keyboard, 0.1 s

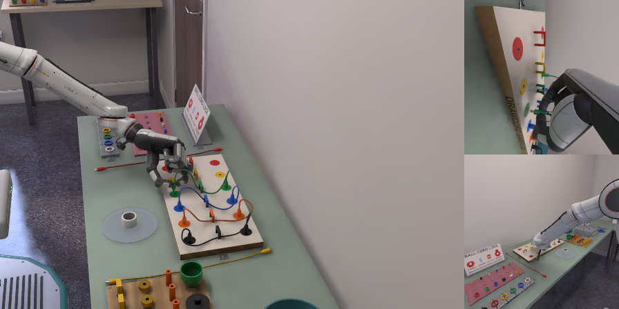R -131 947 1318, 31 58 -76, 94 -5 35, 0, tips 24 51 154, 27 78 157, 9 64 89, -14 61 79, -31 59 72. Base. Camera 1002, 2 53 85, 100 -4 0

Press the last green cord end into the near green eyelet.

-
